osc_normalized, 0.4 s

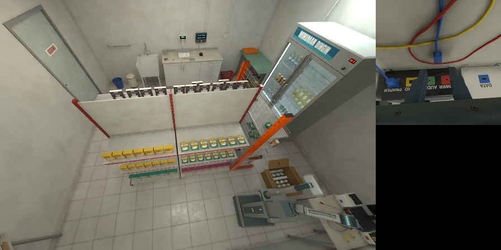R 688 -102 64, 69 15 -71, -20 98 1, 34. Base. Camera -1114 7 1804, 4 57 -82, 100 -4 2

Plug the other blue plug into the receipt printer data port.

[0.132, 0.024, -0.100, -0.001, 0.000, -0.028, 0.39, 0.000, 0.000, 0.000]
